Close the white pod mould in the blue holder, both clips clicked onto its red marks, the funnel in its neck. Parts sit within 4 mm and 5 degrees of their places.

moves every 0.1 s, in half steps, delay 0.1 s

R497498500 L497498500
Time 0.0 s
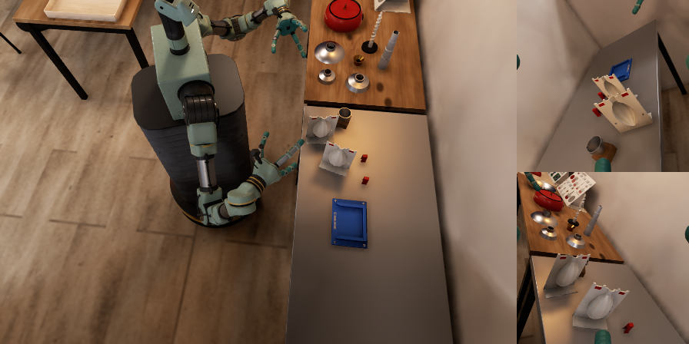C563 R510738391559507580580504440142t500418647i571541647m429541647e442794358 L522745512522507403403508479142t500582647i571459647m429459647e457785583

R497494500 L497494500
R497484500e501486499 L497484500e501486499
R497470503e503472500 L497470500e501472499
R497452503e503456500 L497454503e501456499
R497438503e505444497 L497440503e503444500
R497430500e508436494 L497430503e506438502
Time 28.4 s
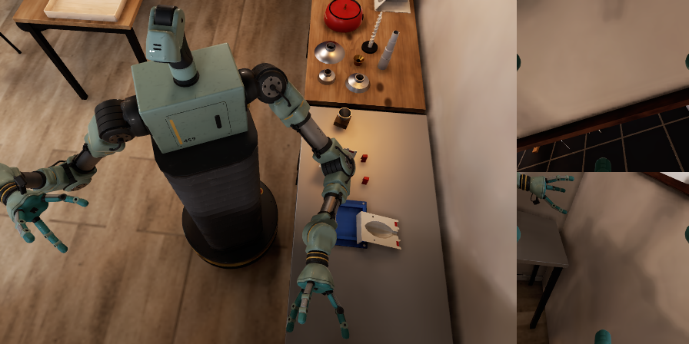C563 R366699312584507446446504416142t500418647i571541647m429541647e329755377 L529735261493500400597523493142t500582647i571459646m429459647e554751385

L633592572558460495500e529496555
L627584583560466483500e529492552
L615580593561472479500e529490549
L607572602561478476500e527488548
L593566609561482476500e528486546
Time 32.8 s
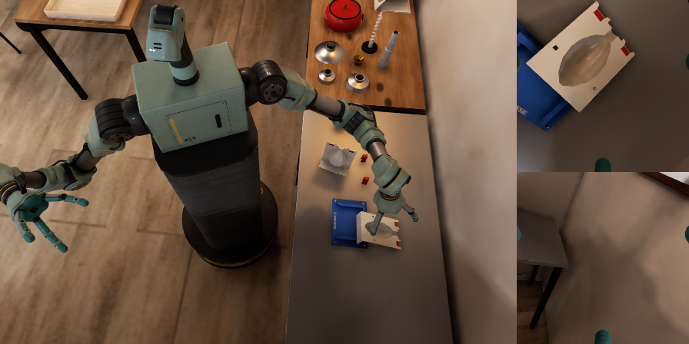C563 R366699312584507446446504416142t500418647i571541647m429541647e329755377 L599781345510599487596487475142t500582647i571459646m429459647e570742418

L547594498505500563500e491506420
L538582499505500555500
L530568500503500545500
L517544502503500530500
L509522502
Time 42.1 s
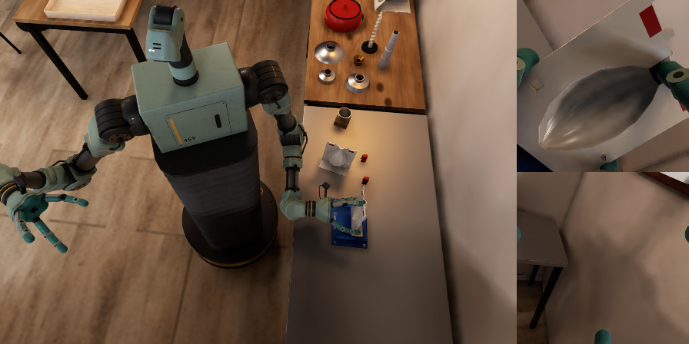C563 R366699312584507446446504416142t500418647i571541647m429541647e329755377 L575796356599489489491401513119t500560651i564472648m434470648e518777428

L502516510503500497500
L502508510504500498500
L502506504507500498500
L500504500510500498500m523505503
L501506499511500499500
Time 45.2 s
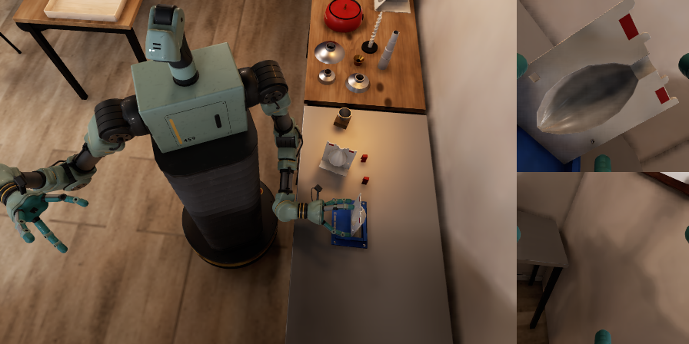C563 R366699312584507446446504416142t500418647i571541647m429541647e329755377 L565793355599491486491400499124t500570647i561465647m440465647e514778429

L492382506503498530500t500494500i491505500m510506500
L507370504505500537500t500495500i491505500m510506500e521494513
L513364503505500539500t500495500i491505500m510506500e518498492
L513368503504502538500t500494500i491505500m510506500e511502470
L511374502502500537500t500492500i491506500m510506500e499508446
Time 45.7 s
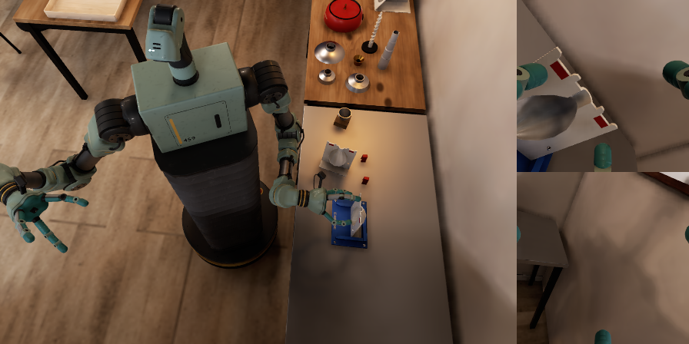C563 R366699312584507446446504416142t500418647i571541647m429541647e329755377 L566772356598514487514401496099t500562647i549472647m453473647e516777431

L509392502502500531500t500492500i491506500m510506500
L509414502502500525500t500491500i490506500m510506500
L506444502502500515500t500492500i490506500m510506500
Lt500492500i489506500m510506500
Lt500489500i489506500m510506500
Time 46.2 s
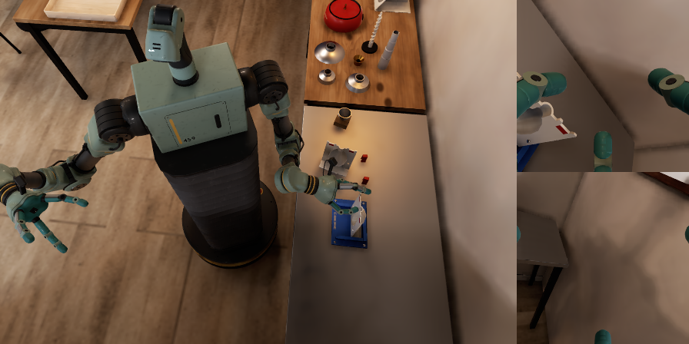C563 R366699312584507446446504416142t500418647i571541647m429541647e329755377 L567756355594531487530405494064t500547647i533481647m469483647e514779420

Lt500488500i490505500m505503500
Lt500488500i495503500m504502500
Lt500488500i497502500
Lt500492497i488507495m512507496
Lt500496500i499501500m501500500
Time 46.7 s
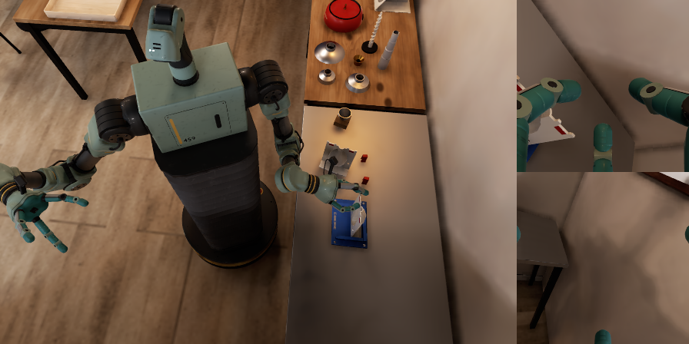C563 R366699312584507446446504416142t500418647i571541647m429541647e329755377 L567756355594531488530405494036t500530646i521488645m479488645e514779420

Lt500498500 B500499502
Li505497502 B500498510
B500495521
Lm499500500 B499493534
B499490544
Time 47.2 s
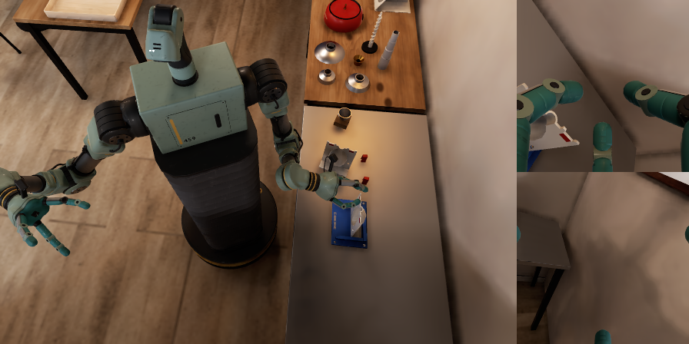C563 R370699308586507450450504414142t500418647i571541647m429541647e329755371 L569756362595531492530405496041t500529646i525486647m475486647e512779423

B499488555
B499485563
B499484571
L500498503 B500483577
B500482582
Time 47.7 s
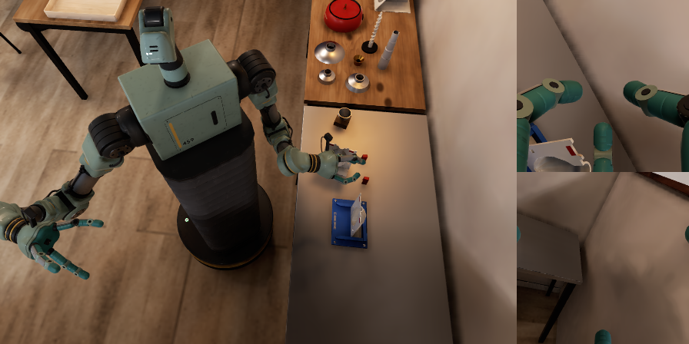C563 R387699292595507471470504405142t500418647i571541647m429541647e334755345 L569756389594530514530405503041t500529646i525486647m475486647e501779437

B499481585
B499481586
B499481586
B500481583
B499482579
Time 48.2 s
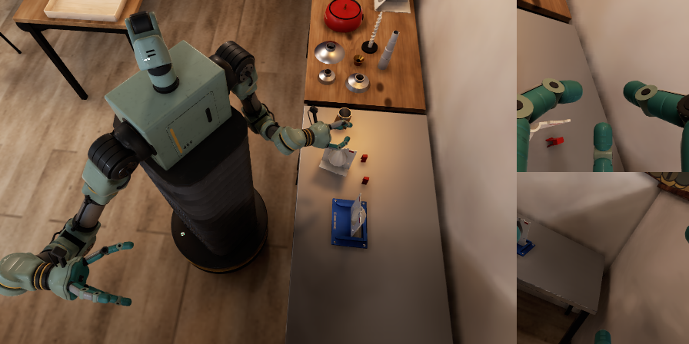C563 R415699279600507500500504400142t500418647i571541647m429541647e349755314 L561756425586530541528405512041t500529646i525486647m475486647e481779450

B499483573
B499485566
B500487558
B500490548
B499492537
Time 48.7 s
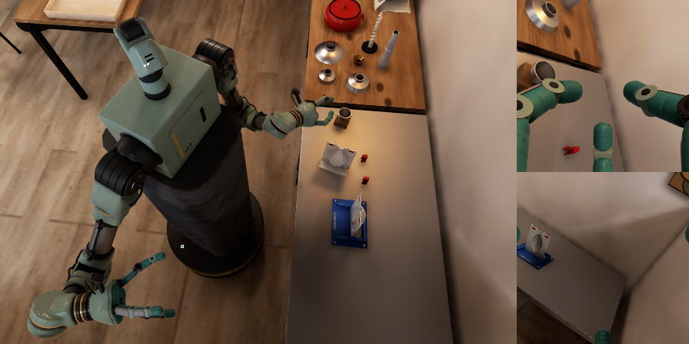C563 R438699274597507522522504402142t500418647i571541647m429541647e366755294 L548756449575530559525405518041t500529646i525486647m475486647e465779456

B499494525
B500497514
hold
hold
hold
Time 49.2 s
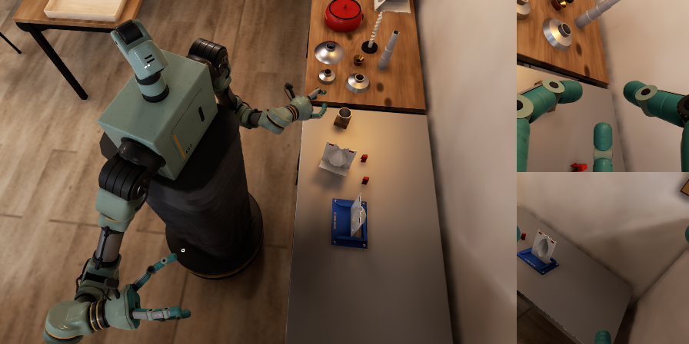C563 R443699274596507527526504404142t500418647i571541647m429541647e370755290 L545756454572530562524405519041t500529646i525486647m475486647e461779457

hold
hold
hold
L500498503499500499500
L503500503497500497500
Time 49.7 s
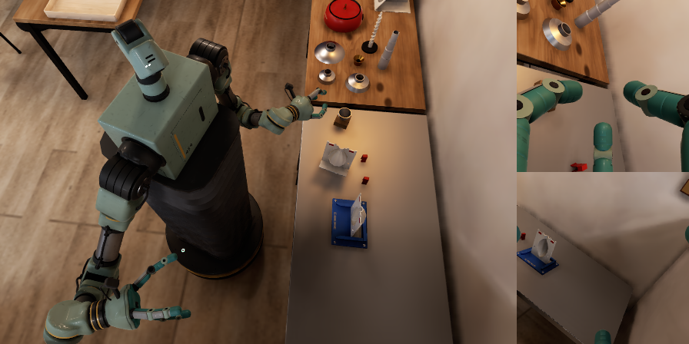C563 R443699274596507526526504404142t500418647i571541647m429541647e370755290 L545756454572530562524405519041t500529646i525486647m475486647e461779457

L504500501493500496500
L507500501488500492500e506498505
L510500498484500488500
L513502498479500484500e512496513
L517504496475498483500e512496513
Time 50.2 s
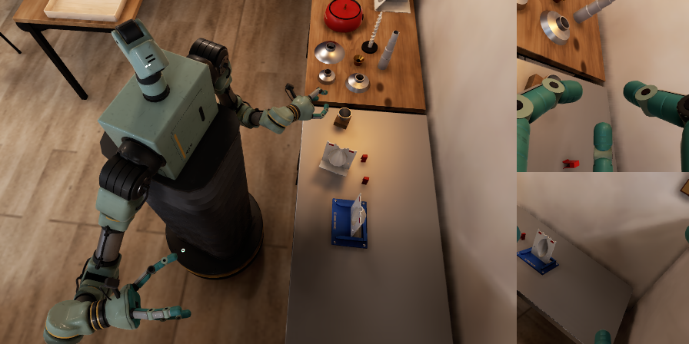C563 R443699274596507526526504404142t500418647i571541647m429541647e370755290 L546756453574531560519405526041t500529646i525486647m475486647e462778458

L520504496469498481500e515494516
L522504493463498478500e515494516
L524504491460498476500e517494517
L525504490456496474500e518494519
L528504490452496473500e521492521
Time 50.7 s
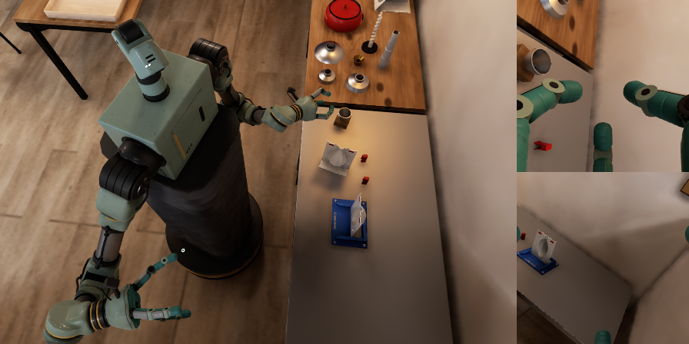C563 R443699274596507526526504404142t500418647i571541647m429541647e370755290 L552758451578534553502414552041t500529646i525486647m475486647e465777461

L529506488446496474500e520490523
L530506487442494472500e520488526
L530506487437492471500e522488527
L532506485432490472500e524488527
L532506485429490472500e525486530
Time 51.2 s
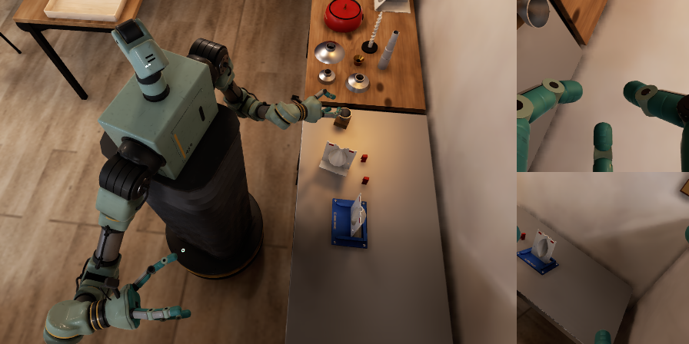C563 R443699274596507526526504404142t500418647i571541647m429541647e370755290 L557759448582538543487440579041t500529646i525486647m475486647e469775466

L532506485425488474500e526486531
L532504485422488477500e528482532
L530504484418486478500e528482532
L529504485417484480500e528480532
L527504484414482483500e526478534
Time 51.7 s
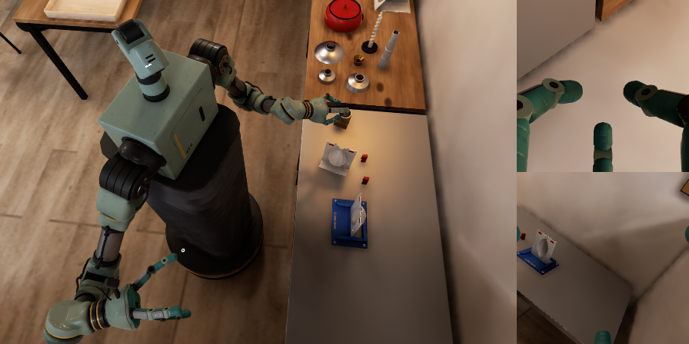C563 R443699274596507526526504404142t500418647i571541647m429541647e370755290 L564761444586543528472492596041t500529646i525486647m475486647e474772472

L526504483411480486500e528478532
L525502484409478489500e529476534
L523502483409476492500e529476534
L522500484409474494500e529474534
L519498485409472497500e528472532
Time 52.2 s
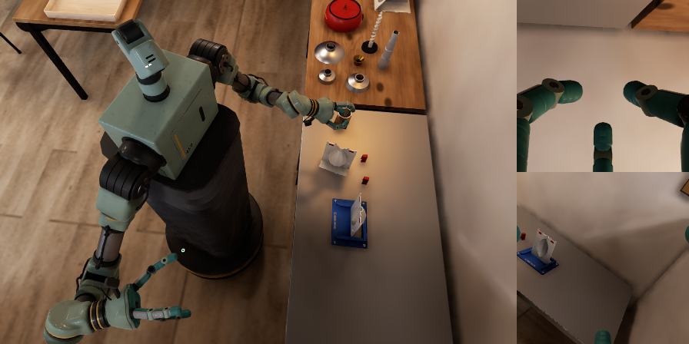C563 R443699274596507526526504404142t500418647i571541647m429541647e370755290 L569762439586549513460550577041t500529646i525486647m475486647e480768479

L516498485409470500500e526470534
L515496486409468503500e525470532
L513496485410468506500e525470532
L512494487410468508500e523472531
L511492488413466511500e523470531
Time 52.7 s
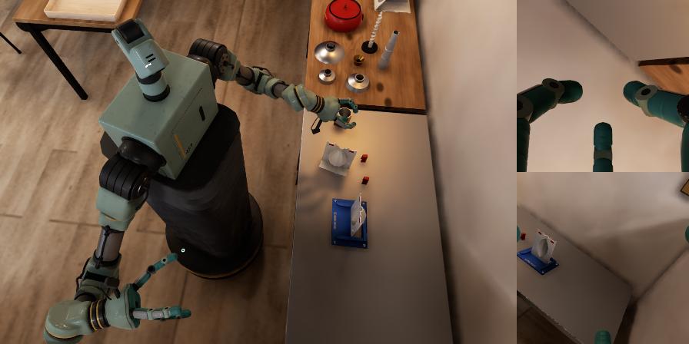C563 R443699274596507526526504404142t500418647i571541647m429541647e370755290 L573762435583555497446582518041t500529646i525486647m475486647e485762485

L509492490416466514500e522470530
L508490491420466515500e522470527
L505490491423466518500e519470527
L502488491426466517500e519472524
L502486491430466519500e519472524
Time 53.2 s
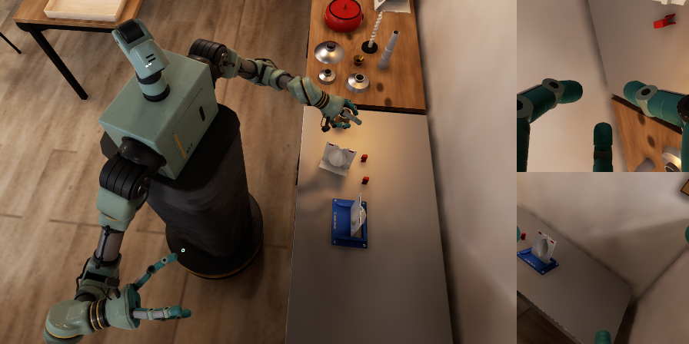C563 R443699274596507526526504404142t500418647i571541647m429541647e370755290 L574760433579560486440572466041t500529646i525486647m475486647e489756490

L501486493433466518500e517474523
L502488494437468520500e516474522
L500488494442470521500e514476520
L500486494445472520500e513476519
L498486496450474520500e511478515
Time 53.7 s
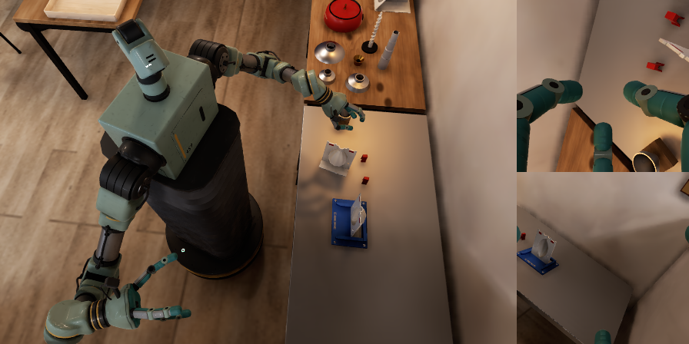C563 R443699274596507526526504404142t500418647i571541647m429541647e370755290 L574758431574563476445537426041t500529646i525486647m475486647e492751495

L500486497454474518500e509480514
L499488499461476517500e509482511
L497488497466480515500e509484511
L497490497470482513500e508486509
L499490499474486512500e506488508
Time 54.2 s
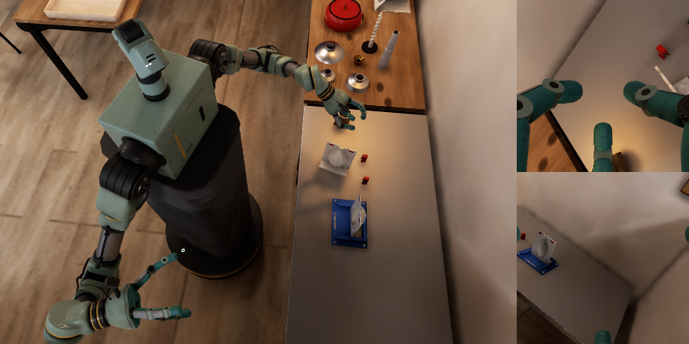C563 R443699274596507526526504404142t500418647i571541647m429541647e370755290 L574756430571564471454510412041t500529646i525486647m475486647e493748497

L499492499479488508500e505490507
L497492500485492508500
L497496500490494505500
L499496501495496503500
L499498501
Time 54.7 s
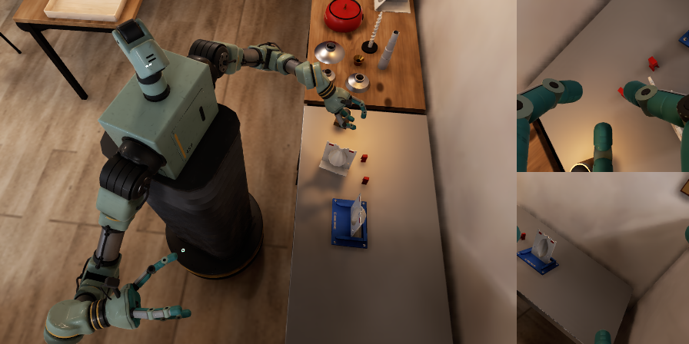C563 R443699274596507526526504404142t500418647i571541647m429541647e370755290 L574755429570565469459500409041t500529646i525486647m475486647e494746498

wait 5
L497496500
hold
hold
hold
L476504503
L454512504
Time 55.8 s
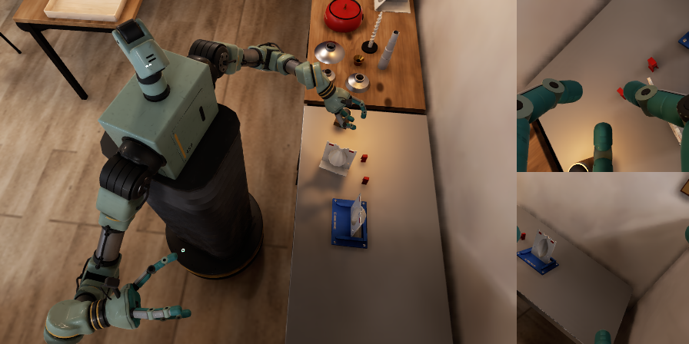C563 R443699274596507526526504404142t500418647i571541647m429541647e370755290 L574755429570565469459500409041t500529646i525486647m475486647e494746498

L425522506
L410530506
L404546503
L408564499
L423578493
